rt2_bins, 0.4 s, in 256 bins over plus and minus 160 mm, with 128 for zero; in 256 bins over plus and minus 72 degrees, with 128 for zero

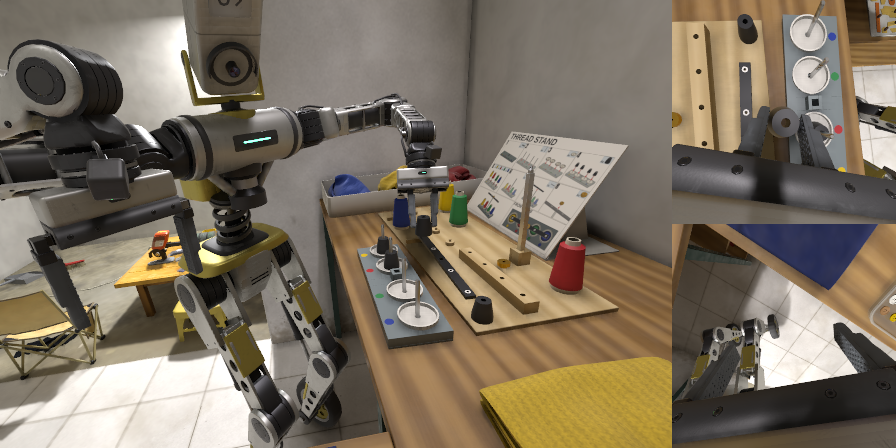R 310 -347 1038, 0 0 -100, 0 -100 0, 110. L 412 184 944, 24 -44 -87, -88 -47 0, 34. Base. Camera 681 -445 1208, -60 72 -35, 79 61 -9

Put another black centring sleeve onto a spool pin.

0 128 128 128 128 128 128 0 123 68 129 129 128 127 200 128 128 128
